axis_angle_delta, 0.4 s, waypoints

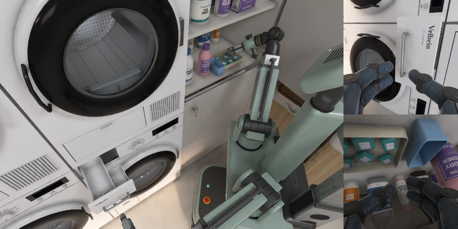R 214 -553 268, 73 -28 -62, 49 85 19, 16, tips 0 -17 145, 12 16 146, -12 16 146. L 560 374 60, 63 -62 -46, 33 -33 89, 22, tips 0 20 146, 12 -19 146, -12 -19 147. Camera 334 535 959, 13 -62 -77, -98 -20 -1

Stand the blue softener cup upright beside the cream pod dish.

right position: -3.3 0.2 2.2; rotation: -0.15 -0.71 0.68 7.6; gripper: 1.6; thumb: 0.0 -0.1 0.0; index: 0.0 0.0 0.0; middle: 0.0 0.0 0.0
left position: 0.0 0.0 0.0; gripper: 2.2; thumb: 0.0 0.1 0.0; index: 0.0 0.0 0.0; middle: 0.0 0.0 0.0
